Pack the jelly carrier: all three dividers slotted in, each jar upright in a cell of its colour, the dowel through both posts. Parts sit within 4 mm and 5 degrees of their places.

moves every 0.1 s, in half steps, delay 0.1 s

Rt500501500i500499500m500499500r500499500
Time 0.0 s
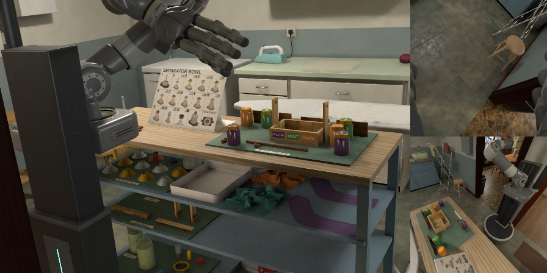C518 R508537505579559484508463407153t500408676i530590678m500590678r470590678e486503609

R497502506502496502500t500509500i500491500m500491500r500491500
R493504513504492504500t500512500i500488500m500488500r500488500
R485506525505486509500t500511499i500489499m500489499r500489499
R480508534509480511500t500508499i500490499m500490499r500490499
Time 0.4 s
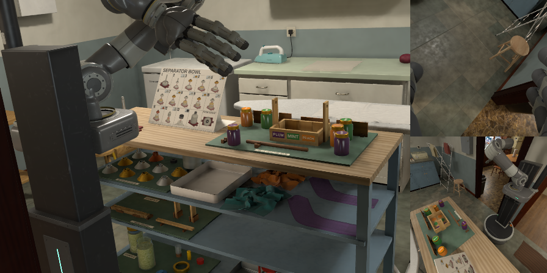C518 R506538508578562490515466407137t500419676i530578678m500578678r470578678e483498609

R476510542513476513500t500507500i500489500m500489500r500489500
R473514546514472516500t500507500i500488500m500488500r500488500
R473516549514468518500t500507500i500488500m500488500r500488500
R473514551514468518500t500507499i500488500m500488500r500488500e443448486
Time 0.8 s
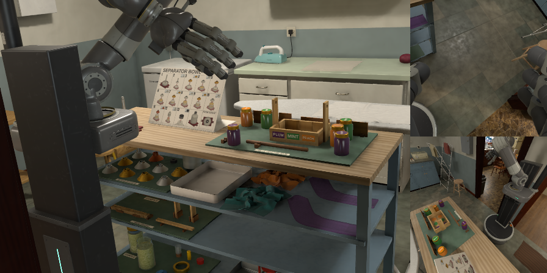C518 R501541517572569509534476409118t500426676i530567678m500567678r470567678e473488608

R470514553514470516500t500508499i500488500m500488500r500488500e447454487
R472516553514470516500t500508499i500488500m500488500r500488500e445456484
R472516553514468516500t500509500i500488500m500488500r500488500e446460480
R472516553516468516500t500510500i500488500m500488500r500488500e448464479
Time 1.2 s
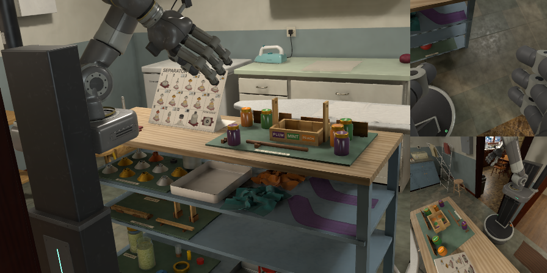C518 R495544530558575532556491418095t500434676i530552678m500552678r470552678e461477606

R472516555517470514500t500511500i500488500m500488500r500488500e450466479
R472516557517470514500t500511500i500488500m500488500r500488500e454470479
R470516559517468514500t500511500i500488500m500488500r500488500e456474477
R470518557517468514500t500512500i500488500m500488500r500488500
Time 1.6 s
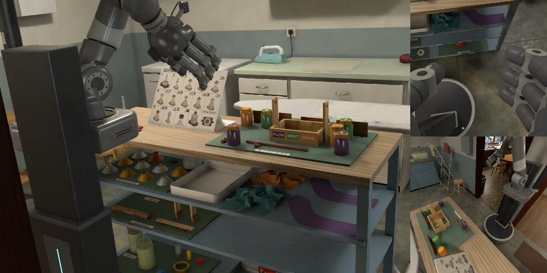C518 R487548544538575555576508436067t500447676i530537678m500537678r470537678e448469600

R472518559517468514500t500512500i500488500m500488500r500488500
R472518561517470514500t500512500i500488500m500488500r500488500
R469518563517470512500t500512500i500488500m500488500r500488500
R469518563519470512500t500512500i500495500m500495500r500495500e473488473
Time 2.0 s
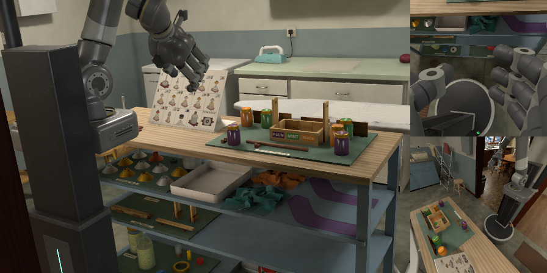C518 R480552558516569570587523457040t500460676i530523678m500523678r470523678e439465595

R469518563519470512500t500512500i500495500m500495500r500495500e481492474
R469520565519470510500t500512500e488494479
R469520569519468510500t500512500e496498483
R467520571519470510500t500501500e505502490
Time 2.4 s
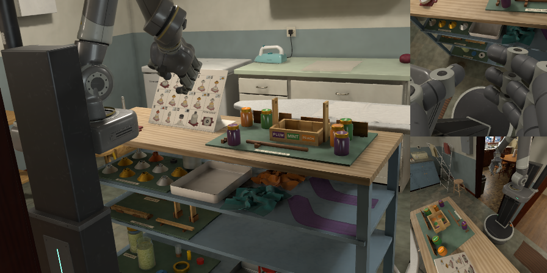C518 R472556573493559581592535482022t500473676i530518678m500518678r470518678e437463590

R467520571519470508500t500509497i500494498m500494498r500494498e514504499
R464520575519470508500t500504500i500499500m500499500r500499500e522506504
R464520577521470508500t500508498i500497499m500497499r500497499e525508511
R464522581521472508500t500514495i500494498m500494498r500494498e529512515
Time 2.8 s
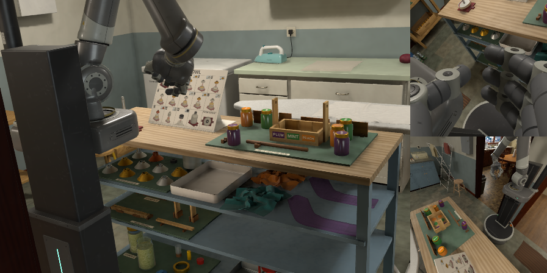C518 R464561589471545584591541509013t500479675i530515678m500515678r470515678e441465591

R461522582521472506500t500501500i500501500m500501500r500501500e530514523
R459522586522470504500t500498502i500504501m500504501r500504501
R459524590522470504500i500505502m500505502r500505502
R458524592522472504500i500503501m500503501r500503501
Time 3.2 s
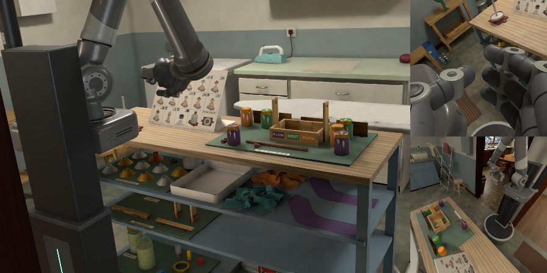C518 R455565608450529581583542536012t500482675i530516678m500516678r470516678e447468598

R456522592520474502500
R456522594520476500500e518522556
R456520596520478498500e512522562
R456520596518480498500e504520563
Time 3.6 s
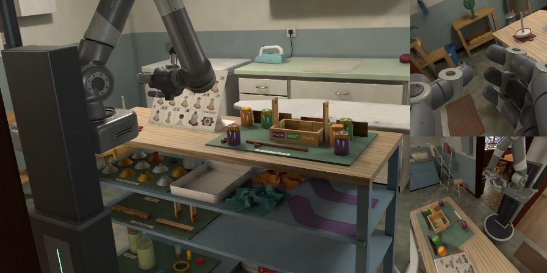C518 R444570629434516573573535558014t500481676i530517678m500517678r470517678e451473609

R456520596517482496500e494518562
R456518596517482494500e484516563
R456516596515484491500e472514561
R456516596511488489500e460510560
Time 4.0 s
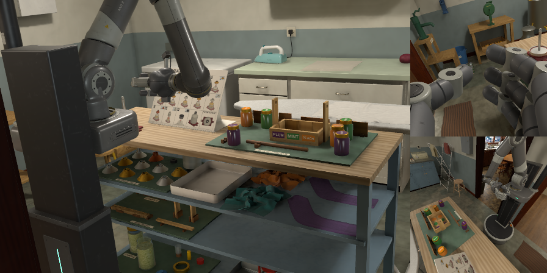C518 R434573650424510564564524572014t500481676i530517678m500517678r470517678e449477623

R456516596510490485500
R458514596510490483500
R458512598506492481500
R458510598502496478500e414492535
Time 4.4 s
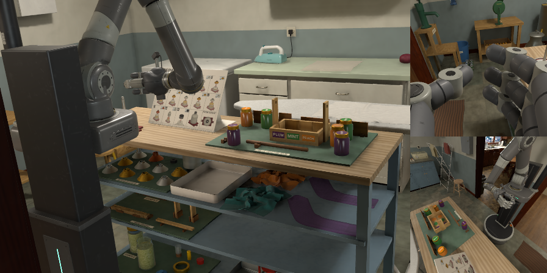C518 R424577671420515558559512580014t500481676i530517678m500517678r470517678e436477634

R456506596500498476500e414484515
R458504596497500474500e425474486
R460504594493502471500e431468465
R460502594489504467500e437464449
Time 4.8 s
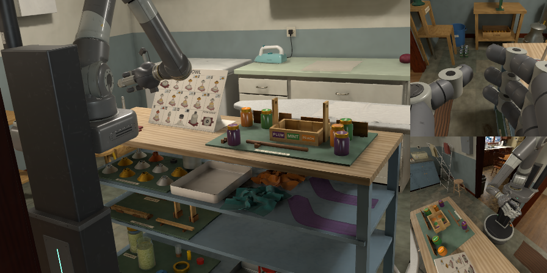C518 R414579691422530555558503581014t500481676i530517678m500517678r470517678e420473633

R462498593483506466500e437464445
R467496585481510466500
R470494577479512468500
R473492570479514470500
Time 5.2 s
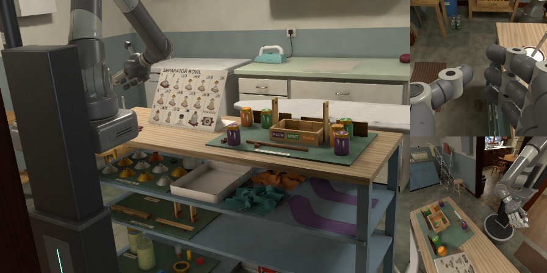C518 R405579709434555551561500579014t500481676i530517678m500517678r470517678e408468624

R478492562479514472500
R482492554481512474500
R487492545484512478500
R491492531488510485500
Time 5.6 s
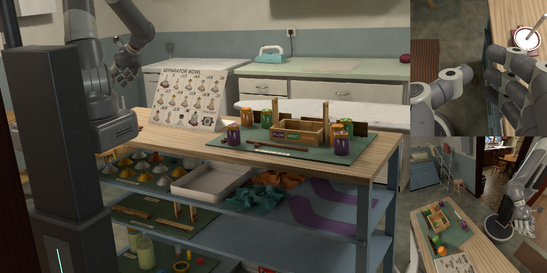C518 R401579720448572546566500575014t500481676i530517678m500517678r470517678e402466621

R494494517491506491500
hold
hold
hold
